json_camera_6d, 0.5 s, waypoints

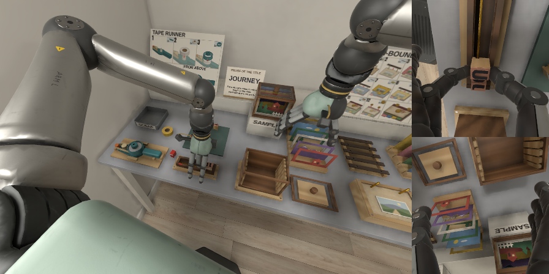R 298 -8 486, 0 67 74, -91 -30 27, 126, tips 0 -75 145, 23 74 147, 0 74 147, -23 74 147. L -16 94 647, -2 69 72, 27 -69 67, 18, tips 0 18 144, 23 -78 145, 0 -17 146, -23 -87 141. Base. Camera 616, 0 -67 -75
{"right": {"position": [0.298, -0.008, 0.486], "rotation": [-0.409, 0.679, -0.609, -0.912, -0.304, 0.274], "gripper": 0.126, "thumb": [0.000, -0.075, 0.145], "index": [0.023, 0.074, 0.147], "middle": [0.000, 0.074, 0.147], "ring": [-0.023, 0.074, 0.147]}, "left": {"position": [-0.016, 0.094, 0.647], "rotation": [-0.964, -0.204, 0.172, 0.266, -0.695, 0.668], "gripper": 0.018, "thumb": [0.000, 0.018, 0.144], "index": [0.023, -0.078, 0.145], "middle": [0.000, -0.017, 0.146], "ring": [-0.023, -0.087, 0.141]}, "base": [0.000, 0.000, 0.000]}

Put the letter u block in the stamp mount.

{"right": {"position": [0.298, -0.008, 0.486], "rotation": [-0.409, 0.679, -0.610, -0.912, -0.303, 0.274], "gripper": 0.126, "thumb": [0.000, -0.075, 0.145], "index": [0.023, 0.074, 0.147], "middle": [0.000, 0.074, 0.147], "ring": [-0.023, 0.074, 0.147]}, "left": {"position": [-0.014, 0.107, 0.661], "rotation": [-0.964, -0.203, 0.172, 0.266, -0.696, 0.667], "gripper": 0.003, "thumb": [0.000, -0.001, 0.136], "index": [0.023, -0.078, 0.145], "middle": [0.000, 0.012, 0.131], "ring": [-0.023, -0.087, 0.141]}, "base": [0.000, 0.000, 0.000]}
